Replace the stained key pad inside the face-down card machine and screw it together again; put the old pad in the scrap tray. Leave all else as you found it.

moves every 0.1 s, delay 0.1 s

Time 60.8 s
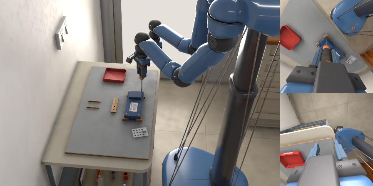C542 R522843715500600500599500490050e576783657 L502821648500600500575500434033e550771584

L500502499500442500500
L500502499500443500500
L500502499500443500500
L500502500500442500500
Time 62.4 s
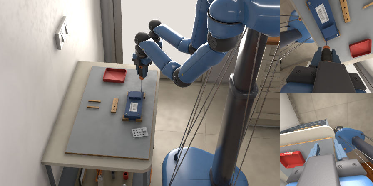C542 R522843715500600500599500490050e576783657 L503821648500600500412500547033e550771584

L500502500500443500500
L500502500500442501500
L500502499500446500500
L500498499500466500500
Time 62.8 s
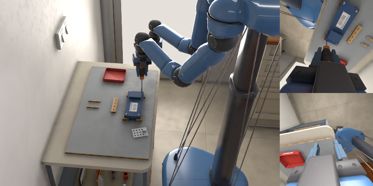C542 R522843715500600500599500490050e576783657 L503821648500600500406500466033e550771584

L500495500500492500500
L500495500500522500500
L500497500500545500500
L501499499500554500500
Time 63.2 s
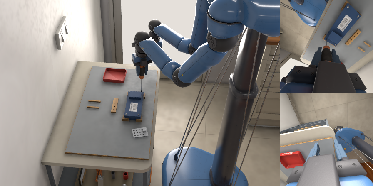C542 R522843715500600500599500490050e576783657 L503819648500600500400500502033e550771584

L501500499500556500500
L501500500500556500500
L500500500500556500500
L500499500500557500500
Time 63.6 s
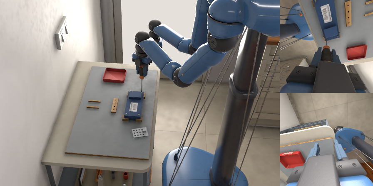C542 R522843715500600500599500490050e576783657 L503819648500600500428500570033e550771584

L500499499500557500500
L500500499500556500500
L500500499500556500500
L500500500500557500500
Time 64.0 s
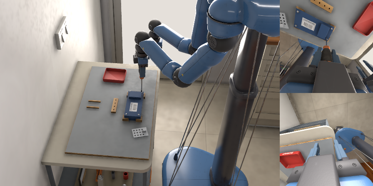C542 R522843715500600500599500490050e576783657 L503819648500600500507500600033e550771584

L500499500500557500500
L500499500500556500500
L500499500500556500500
L500500500500556500500
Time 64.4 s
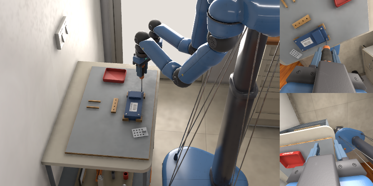C542 R522843715500600500599500490050e576783657 L503819648500600500587500550033e550771584

L500500499500556501500
L499499500500557501500
L500499500500557500500
L500500500499556500500
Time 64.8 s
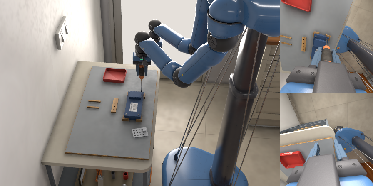C542 R522843715500600500599500490050e576783657 L502819648500600500594500466033e550771584

L500500500500556500500
L500499501500557500500
L500500500500553500500
L500503500500532500500
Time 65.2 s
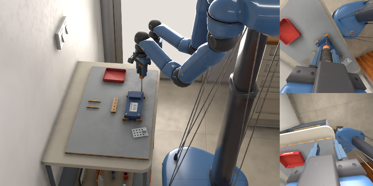C542 R522843715500600500599500490050e576783657 L502820648500600500541500409033e550771584

L500506500500510500500
L500504500500502500500
hold
hold
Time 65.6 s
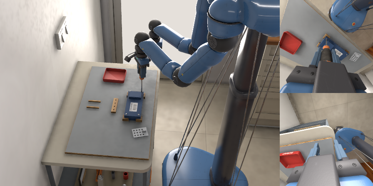C542 R522843715500600500599500490050e576783657 L502821648500600500537500407033e549771584

L500502499500475500500
L500502499500451500500
L500502499500444500500
L500502499500443501500
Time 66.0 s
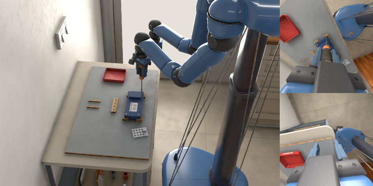C542 R522843715500600500599500490050e576783657 L502821648500600500581500442033e549771584

L501502499500442501500
L500502500500442500500
L500502500500442500500
L500502500500442500500
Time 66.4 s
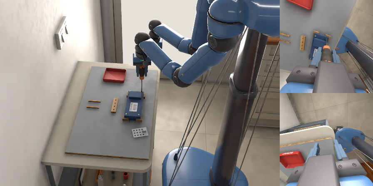C542 R522843715500600500599500490050e576783657 L503821648500600500597500525033e550771584

L500502499500442500500
L500502499500443501500
L501502500500443501500
L500502500500442501500
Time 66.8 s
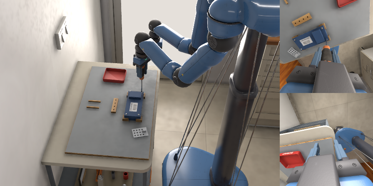C542 R522843715500600500599500490050e576783657 L503821648500600500533500594033e550771584

L500502500500442500500
L500502500500442500500
L500502500500442501500
L500502500500442501500
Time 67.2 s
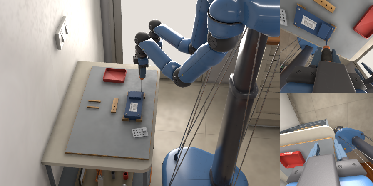C542 R522843715500600500599500490050e576783657 L503821648500600500449500586033e550771584

L500502500500443500500
L499502499500443500500
L500502499500442500500
L500502500500442501500
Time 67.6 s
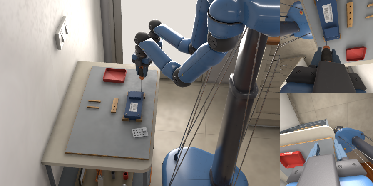C542 R522843715500600500599500490050e576783657 L503821648500600500404500527033e550771584

L500502500500442501500
L499502499500446500500
L499498499500466500500
L500495500500492500500
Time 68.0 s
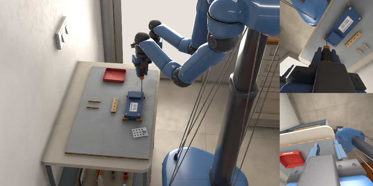C542 R522843715500600500599500490050e576783657 L503820648500600500409500458033e550771584

L500495500500522500500
L501497500500545500500
L501499500500554500500
L501500500500556500500
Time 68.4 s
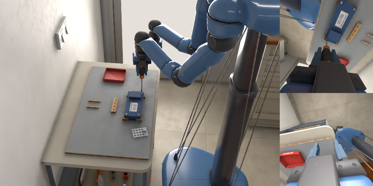C542 R522843715500600500599500490050e576783657 L503819648500600500403500523033e550771584

L500500499500557500500
L500500499500557500500
L500499499500556500500
L500499500500556500500
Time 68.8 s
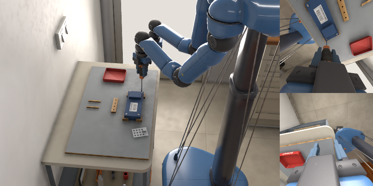C542 R522843715500600500599500490050e576783657 L503819648500600500445500584033e550771584

L500500500500557500500
L500500499500557500500
L500499499500556500500
L500499500500556500500
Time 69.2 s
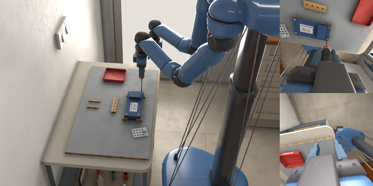C542 R522843715500600500599500490050e576783657 L503819648500600500539500592033e550771584

L500500500500557500500
L500500500500557500500
L500499499500556500500
L500499500500556500500
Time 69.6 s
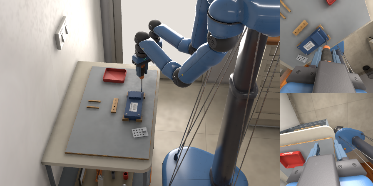C542 R522843715500600500599500490050e576783657 L503819648500600500592500540033e550771584

L500500500500556500500
L500500500500556500500
L499499500500557501500
L499499500500557501500
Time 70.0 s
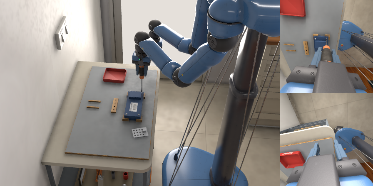C542 R522843715500600500599500490050e576783657 L502819648500600500584500446033e550771584

L500500500500557500500
L501500500500552500500
L500503500500532500500
L500506500500511500500
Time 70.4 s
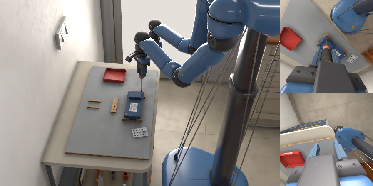C542 R522843715500600500599500490050e576783657 L502820648500600500539500408033e550771584

L500504500500502500500
hold
hold
L500502500500475500500
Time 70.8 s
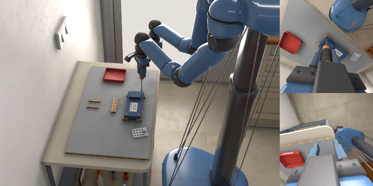C542 R522843715500600500599500490050e576783657 L502821648500600500542500409033e550771584

L500502499500451500500
L500502499500444500500
L500502499500443500500
L500502500500442500500
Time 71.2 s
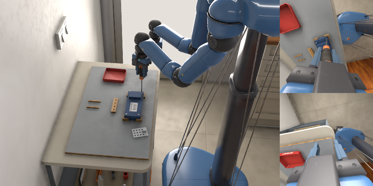C542 R522843715500600500599500490050e576783657 L502821648500600500592500461033e550771584

L501502500500442500500
L501502500500443501500
L500502499500442501500
L500502499501442500500
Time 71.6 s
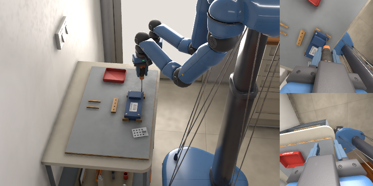C542 R522843715500600500599500490050e576783657 L503821648500600500589500546033e550771584

L500502500500443500500
L500502500500443500500
L500502500500442501500
L500502500500442501500
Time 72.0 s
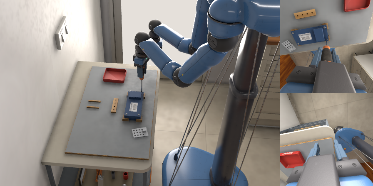C542 R522843715500600500599500490050e576783657 L503821648500600500523500597033e550771584

L500502500500442501500
L500502500500442500500
L500502500500442500500
L500502500500442500500
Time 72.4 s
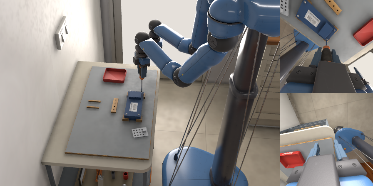C542 R522843715500600500599500490050e576783657 L503820648500600500432500573033e550771584

L500502500500443501500
L500502500500443501500
L499502499500442500500
L499502499500442500500
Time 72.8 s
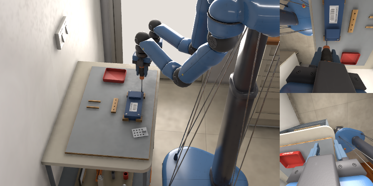C542 R522843715500600500599500490050e576783657 L503820648500600500400500506033e550771584

L500502499500446500500
L500498500500467500500
L500495500500492500500
L500495500499521500500
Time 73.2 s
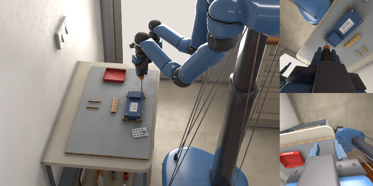C542 R522843715500600500599500490050e576783657 L502819648500600500407500463033e550771584

L501497500500545500500
L501499500500555500500
L501500499500556500500
L500500499500556500500
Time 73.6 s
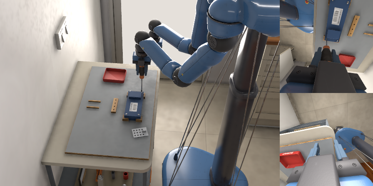C542 R522843715500600500599500490050e576783657 L503819648500600500406500533033e550771584

L500499499500557500500
L500499500500557500500
L501500500500556500500
L501500499500556500500
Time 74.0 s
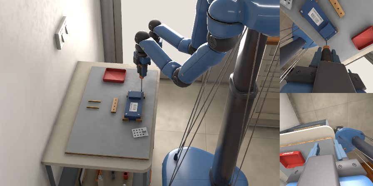C542 R522843715500600500599500490050e576783657 L503819648500600500465500594033e550771584

L500500499500556500500
L499500499500556500500
L499499500500557500500
L500499500500557500500
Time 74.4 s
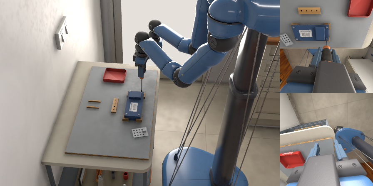C542 R522843715500600500599500490050e576783657 L503819648500600500548500587033e550771584

L500500500499557500500
L500500499500557500500
L500499500500556500500
L500499500500556500500
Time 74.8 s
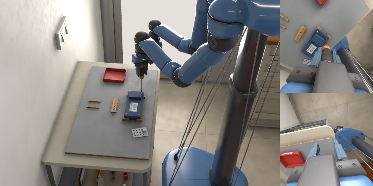C542 R522843715500600500599500490050e576783657 L502819648500600500598500519033e550771584

L500499500500557500500
L499500500500557500500
L499500500500556500500
L500499501500556500500
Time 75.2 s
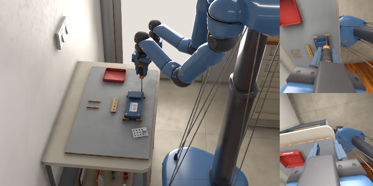C542 R522843715500600500599500490050e576783657 L502819648500600500578500438033e549771584

L500499501500553501500
L500503500500533501500
L501506500500511500500
L501505499
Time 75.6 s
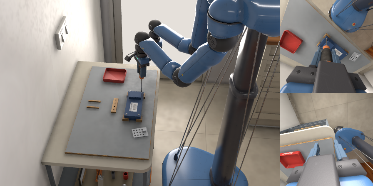C542 R522843715500600500599500490050e576783657 L502820648500600500538500407033e550771584

hold
hold
hold
L500502499500476500500
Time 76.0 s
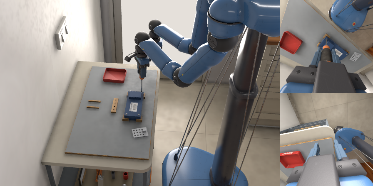C542 R522843715500600500599500490050e576783657 L502820648500600500542500409033e550771584

L500502499500451500500
L500502499500443500500
L500502499500443500500
L500502499500443500500
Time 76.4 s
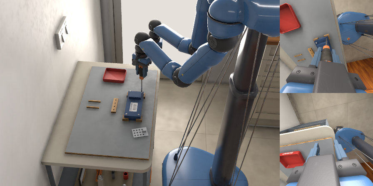C542 R522843715500600500599500490050e576783657 L502820648500600500596500471033e550771584

L500502499500442500500
L501502499500442500500
L501502500500442500500
L501502500500442500500
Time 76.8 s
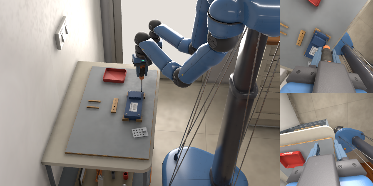C542 R522843715500600500599500490050e576783657 L503820648500600500589500546033e550771584

L501502500500442500500
L501502500500443500500
L500502500500442500500
L500502500500442500500
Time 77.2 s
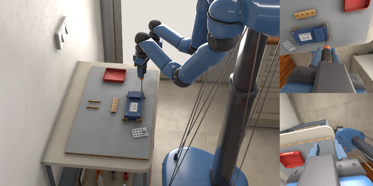C542 R522843715500600500599500490050e576783657 L503820648500600500512500599033e550771584

L500502500500442500500
L500502500500442501500
L500502500500443501500
L500502500500443500500
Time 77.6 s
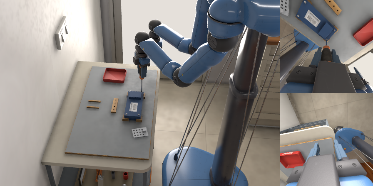C542 R522843715500600500599500490050e576783657 L503820648500600500432500573033e550771584

L500502500500442500500
L500502500500442500500
L500502500500442500500
L500502499500442500500
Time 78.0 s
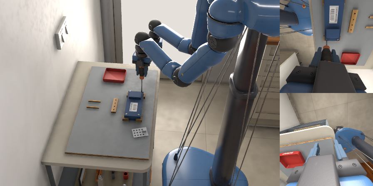C542 R522843715500600500599500490050e576783657 L503820648500600500400500495033e550771584

L500502499500447500500
L500498499500466500500
L500495500500491500500
L500495500500522500500
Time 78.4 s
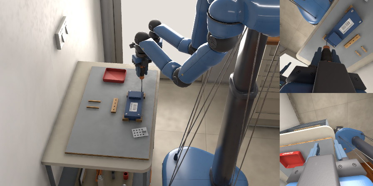C542 R522843715500600500599500490050e576783657 L502819648500600500407500463033e550771584

L501497500500545500500
L501499499500554500500
L501500500500556500500
L501500500500557500500
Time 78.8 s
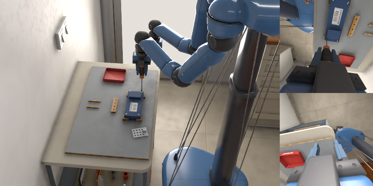C542 R522843715500600500599500490050e576783657 L503819648500600500410500543033e550771584

L500500500500557500500
L500500499500556500500
L500499499500556500500
L500499499500556500500
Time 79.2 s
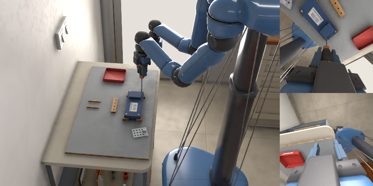C542 R522843715500600500599500490050e576783657 L503819648500600500475500597033e550771584

L500500499500557500500
L500500499500557500500
L500499499500556500500
L500499500500556500500
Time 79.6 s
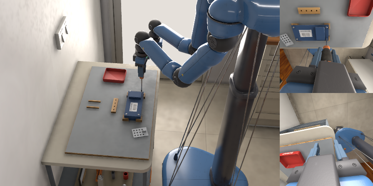C542 R522843715500600500599500490050e576783657 L503819648500600500549500587033e550771584

L500500500500556500500
L500500500500557500500
L500499500500557500500
L499499500500557501500
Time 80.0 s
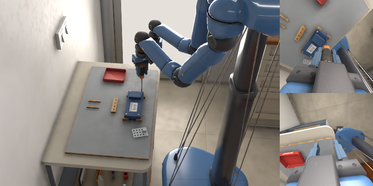C542 R522843715500600500599500490050e576783657 L503819648500600500598500519033e550771584

L499500500500557501500
L500500500500556500500
L500499500500556500500
L500499500500557500500
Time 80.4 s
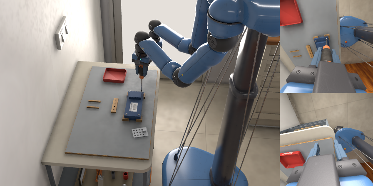C542 R522843715500600500599500490050e576783657 L502819648500600500578500438033e550771584

L500500500500553500500
L500503500500532500500
L500506500500511500500
L500505500
